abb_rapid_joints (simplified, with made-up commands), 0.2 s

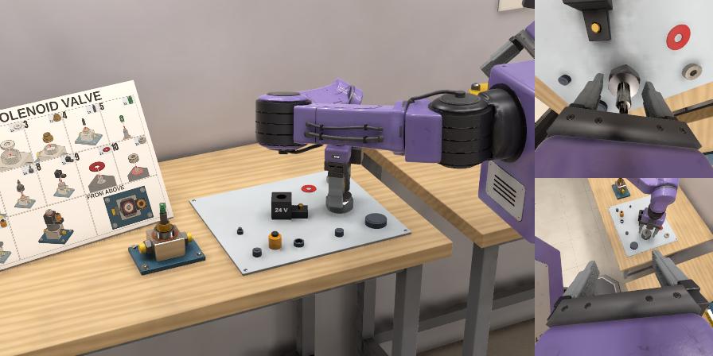R joints 133 51 77 144 97 42 -1, 304 28 1173, 19 72 -67, 98 -13 14, 94. L joints 84 56 79 100 58 89 76, 500 262 883, -1 0 -100, 83 -55 -1, 69. Torso joints 793. Base. Camera -1035 912 1782, 85 -27 -46, -31 -95 -2
T_ROB_R: MoveAbsJ [132.6,51.0,77.4,143.6,96.6,41.9,-0.7], v10, fine, tool0;
T_ROB_R: g_MoveTo 94.0;
T_ROB_L: MoveAbsJ [84.0,56.0,78.7,100.2,57.6,89.2,75.6], v10, fine, tool0;
T_ROB_L: g_MoveTo 69.2;
Set_torso [793.0];
Set_base [0.0,0.0,0.0];

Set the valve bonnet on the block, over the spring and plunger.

T_ROB_L: MoveAbsJ [82.9,55.6,78.5,99.6,57.4,87.7,76.2], v50, fine, tool0;
Set_base [0.1,0.0,0.0];
